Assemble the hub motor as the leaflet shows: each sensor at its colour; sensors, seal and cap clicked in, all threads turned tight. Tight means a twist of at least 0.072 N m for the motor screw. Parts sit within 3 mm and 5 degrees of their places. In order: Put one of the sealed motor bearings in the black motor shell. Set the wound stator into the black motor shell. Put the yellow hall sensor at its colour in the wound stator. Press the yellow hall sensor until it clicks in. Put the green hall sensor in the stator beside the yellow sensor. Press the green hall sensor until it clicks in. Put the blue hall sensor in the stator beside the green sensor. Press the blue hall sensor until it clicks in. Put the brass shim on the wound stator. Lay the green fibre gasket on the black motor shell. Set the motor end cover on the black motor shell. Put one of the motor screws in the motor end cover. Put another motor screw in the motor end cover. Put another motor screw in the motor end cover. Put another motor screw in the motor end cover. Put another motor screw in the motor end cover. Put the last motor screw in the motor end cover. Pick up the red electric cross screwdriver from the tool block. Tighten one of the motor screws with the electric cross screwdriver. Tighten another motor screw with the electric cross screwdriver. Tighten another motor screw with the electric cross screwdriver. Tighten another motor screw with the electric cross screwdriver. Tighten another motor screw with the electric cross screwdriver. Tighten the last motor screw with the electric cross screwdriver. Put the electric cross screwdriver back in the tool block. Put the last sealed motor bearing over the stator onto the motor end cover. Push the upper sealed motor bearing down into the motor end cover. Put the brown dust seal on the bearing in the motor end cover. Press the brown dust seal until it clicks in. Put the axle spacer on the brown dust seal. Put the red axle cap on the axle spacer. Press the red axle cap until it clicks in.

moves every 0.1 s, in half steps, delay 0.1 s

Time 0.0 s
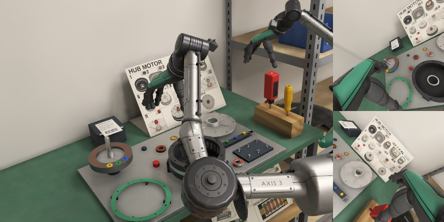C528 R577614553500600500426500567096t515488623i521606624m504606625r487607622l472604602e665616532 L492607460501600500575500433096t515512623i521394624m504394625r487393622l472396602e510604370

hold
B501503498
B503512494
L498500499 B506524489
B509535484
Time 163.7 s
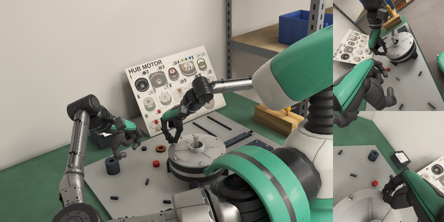C528 R491654492497600501412497548000t515539624i524553626m507555625r490540562l478540556e599612497 L460638452501600500440500420016t517475606i517431608m506456574r490460566l479461560e453614356

R501506498
R502506501
hold
R500504500
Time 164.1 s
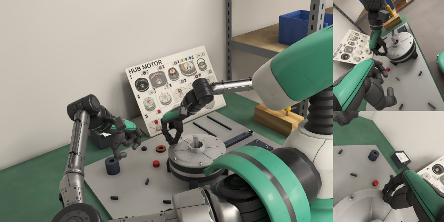C528 R491655492497600502412497548000t515539624i524553626m507555625r490540562l478540556e599612497 L460638452501600500440500420016t517475606i517431608m506456574r490460566l479461560e453614356

hold
hold
hold
Rt500502500m500499500
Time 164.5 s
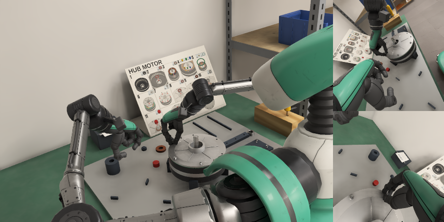C528 R491655491497600501412497548000t515539624i524553626m507555625r490540562l478540556e599612497 L460638452501600500440500420016t517475606i517431608m506456574r490460566l479461560e453614356

R500498500t500497500i500503500m500503500r500500502l500500501
Rt500492500i499509500m500507500l500500502
R500496500t500491500i500511500m500508500
Ri499508500r500500502l500500502
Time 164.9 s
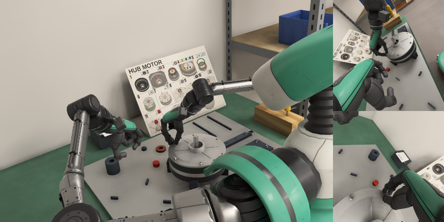C528 R491655492497600501412497548009t515535624i524559626m507560625r490540564l478540558e599612497 L460638452501600500440500420016t517475606i517431608m506456574r490460566l479461560e453614356

Ri500503500
hold
Rl501499501
R500496500
R502480501
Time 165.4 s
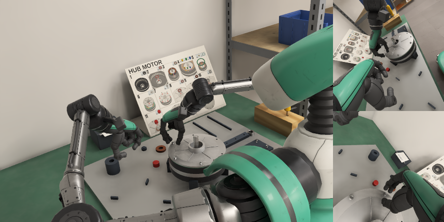C528 R491655492497600501412497548019t515530625i524564625m507564625r490540566l479539560e599612497 L460638452501600500440500420016t517475606i517431608m506456574r490460566l479461560e453614356

R506462499e504476501
R522450502503498500500
R545446506
R576460508500496500500
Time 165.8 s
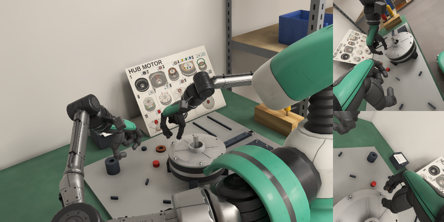C528 R496645492497600503412496547019t515530625i524564625m507564625r490540566l479539560e603607498 L460638452501600500440501420016t517475606i517431608m506456574r490460566l479461560e453614356

R601476513498492499500
R612494515498490499500
R616508513500490500500e622506494
R616520513500490500500e626508482
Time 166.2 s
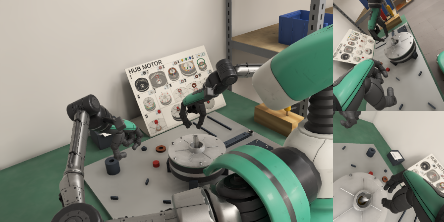C528 R515642495496600502409496542019t515530625i524564625m507564625r490540566l479539560e626608499 L460638452501600500440501420016t517475606i517431608m506456574r490460566l479461560e453614356

R615530511498488499500
R612536512498488499500
R611544513498488499500
R606550512498490499500
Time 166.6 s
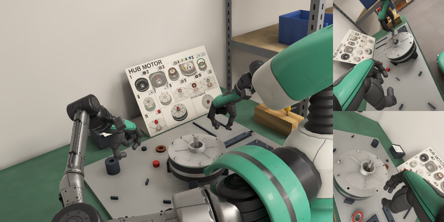C528 R539649497496600502406495535019t515530625i524564625m507564625r490540566l479539560e653611490 L460638452501600500440501420016t517475606i517431608m506456574r490460566l479461560e453614356

R600558510498492499500
R589566511500492497500
R576570511501494498500
R552568506500496500500
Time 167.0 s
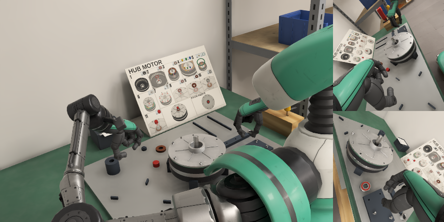C528 R560662500497600502404496529019t515530625i524564625m507564625r490540566l479539560e670611477 L460638452501600500440501420016t517475606i517431608m506456574r490460566l479461560e453614356

R532564503
R514548501
R504528501
R498514499
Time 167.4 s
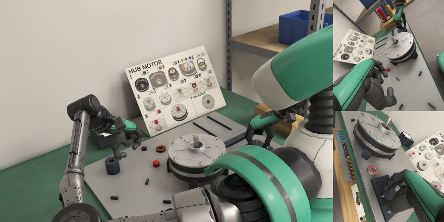C528 R566674501496600502404496528019t515530625i524564625m507564625r490540566l479539560e672612474 L460638452501600500440500420016t517475606i517431608m506456574r490460566l479461560e453614356

R498508499
hold
hold
R500500500
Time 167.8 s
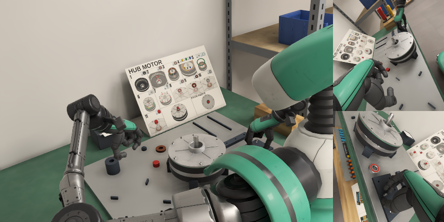C528 R566676500496600502404496528019t515530625i524564625m507564625r490540566l479539560e672612474 L460638452501600500440500420016t517475606i517431608m506456574r490460566l479461560e453614356

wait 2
R500502500t500506500i500495500m500495500
R502504501498500499500
Rt500506500i500494500m500495500
Rt500505500i500494500m500495500
Rt500505500i500494500m500495500
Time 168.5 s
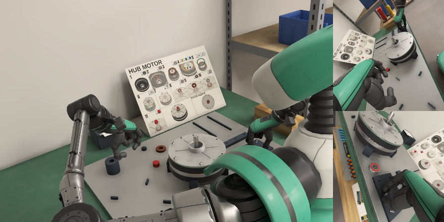C528 R566676501497600501404497528006t515536625i524557626m507558625r490540566l479539560e672612475 L460638452501600500440500420016t517475606i517431608m506456574r490460566l479461560e453614356

Rt500505500i500494500m500495500
R500500500t500501500i500495500m500494500
R500502500t500504499i499498499m499498499r500500499l500500499
R500504500t500504498i499499498r500500498l500500498
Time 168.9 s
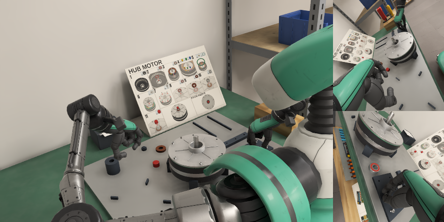C528 R566676501497600501404497528001t515537625i524553626m507554626r490540566l479539560e672612475 L460638452501600500440500420016t517475606i517431608m506456574r490460566l479461560e453614356

R500504500
R500504500i500500499m500500499r500500498l500501498
hold
hold
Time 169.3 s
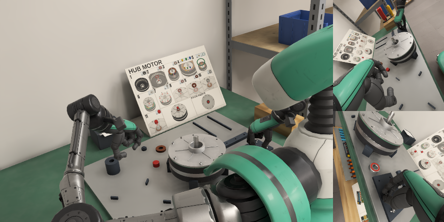C528 R566677501497600501404497528000t515539624i524554625m506555625r491540564l479540557e672612475 L460638452501600500440500420016t517475606i517431608m506456574r490460566l479461560e453614356

R498482499
R495460496500502500500
R480438484502514501500r499501499
R461426468500528500500i499498499
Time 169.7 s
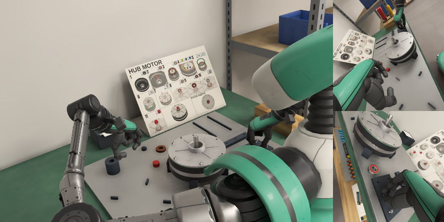C528 R565671500497600501405497530000t515539624i524554626m506555625r490540563l479540557e672611475 L460638452501600500440500420016t517475606i517431608m506456574r490460566l479461560e453614356

R442422455500542500500
R426426445500554500500e413502574
R419434438500562500500e375496592
R416442436500564500500
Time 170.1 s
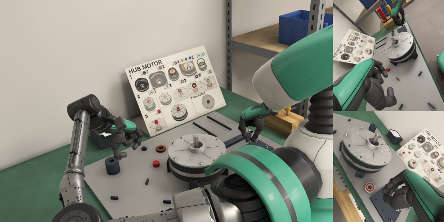C528 R552655490497600502419497559000t515539624i524553625m506555625r490541562l479540557e655611489 L460637452501600500440500420016t517475606i517431608m506456574r490460566l479461560e453614356

R417456434500558500500
R420468440500546500500
R435488450500530500500
R452506461500516500500e402496503
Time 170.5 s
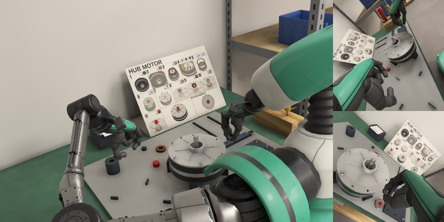C528 R535647477498600503447496585000t515539624i524553625m506555625r490541562l479540557e619610500 L460638452501600500440500420016t517475606i517431608m506456574r490460566l479461560e453614356

R473516476e449498499
R490520490
R498516499500500500500
R500508500
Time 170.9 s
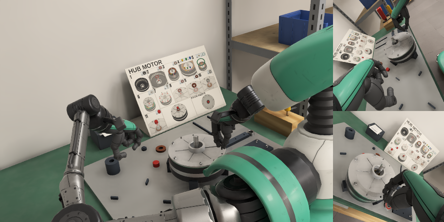C528 R530650472498600503451496587000t515539624i524553625m506555625r490541562l479540557e613610499 L460638452501600500439500420016t517475606i517431608m506456574r490460566l479461560e453614356

R500504500
hold
hold
hold
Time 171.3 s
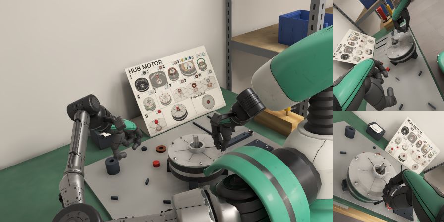C528 R530651472498600503451496587000t515539624i524553625m506555625r490541562l479540557e613611499 L460638452501600500440500420016t517475606i517431608m506456574r490460566l479461560e453614356

R501502498
R501504498
R501504498
R501504498
R501504498
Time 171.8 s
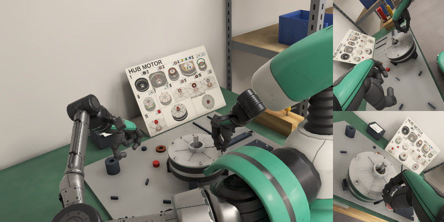C528 R530652472498600503451496587000t515539624i524553625m506555625r490541562l479540557e613611499 L460638452501600500440500420016t517475606i517431608m506456574r490460566l479461560e453614356

R501506498
R500506500
R500506500
hold
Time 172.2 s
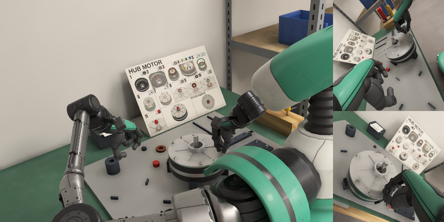C528 R530653472498600503451496587000t515539624i524553625m506555625r490541562l479540557e613612499 L460638452501600500440500420016t517475606i517431608m506456574r490460566l479461560e453614356

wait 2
R500502500500498500500
R500506500
R500506500
R500506500
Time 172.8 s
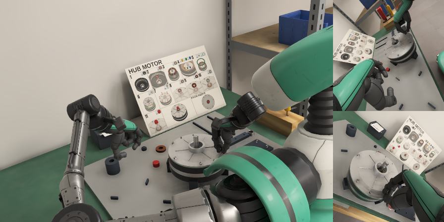C528 R530654472498600503450496587000t515539624i524553625m506555625r490541562l479540557e613612499 L460638452501600500440500420016t517475606i517431608m506456574r490460566l479461560e453614356

hold
R501502498
hold
hold
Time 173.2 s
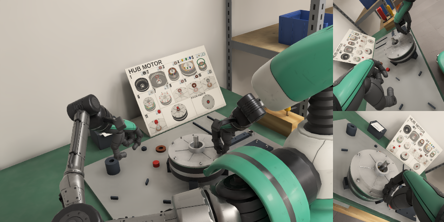C528 R530655472498600503450496587000t515539624i524553625m506555625r490541562l479540557e613613499 L460638452501600500440500420016t517475606i517431608m506456574r490460566l479461560e453614356

hold
Rt500501500i500499500
R500498500t500499500i500499500m500499500
R500496500i500501500m500501500
Rt500499500i500502500m500502500
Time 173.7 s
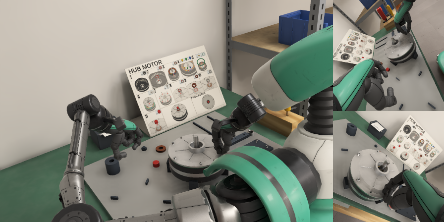C528 R530655472498600503450496587001t515538624i524553626m506555625r490541562l479540557e613613499 L460638452501600500440500420016t517475606i517431608m506456574r490460566l479461560e453614356

R500498500t500498500i500503500m500503500
R500498500t500497500i500503500m500504500
Rt500493500i500509500m500507500r500500501l500500501
Rr500500502
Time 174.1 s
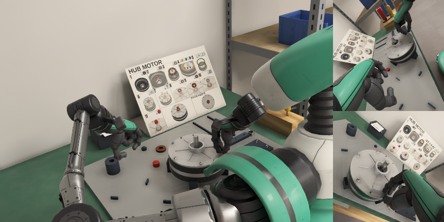C528 R530655472498600503450496587010t514534624i524558626m506560625r490541563l478540557e613612499 L460638452501600500440500420016t517475606i517431608m506456574r490460566l479461560e453614356

hold
Ri500502500m500501500r500500502l500500501
R500496500
R502482501
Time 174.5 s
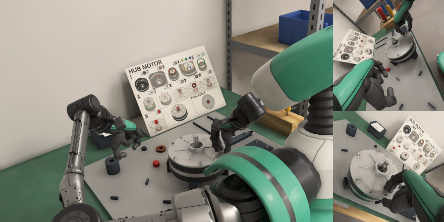C528 R530655472498600503450496587019t514530624i524564626m506564625r490541565l478540558e613612499 L460638452501600500440500420016t517475606i517431608m506456574r490460566l479461560e453614356

R506466505r500499501l501499501
R519466521498496499500
R537476540498490499500
R556494564500480500500e623500489
